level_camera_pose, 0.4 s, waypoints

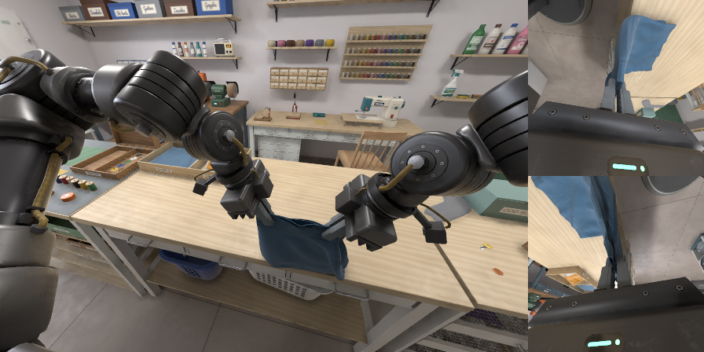R 133 296 230, -35 90 25, -27 16 -95, 6. L 10 295 265, 43 90 3, 27 -16 95, 5. Base. Camera 1452, 0 57 82, 100 0 0
R533574307465590525473516405006 L502574316543590503527484595005 B500500500

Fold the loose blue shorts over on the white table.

R528575305464591522467510406006 L498575315541591495533490594000 B499500500
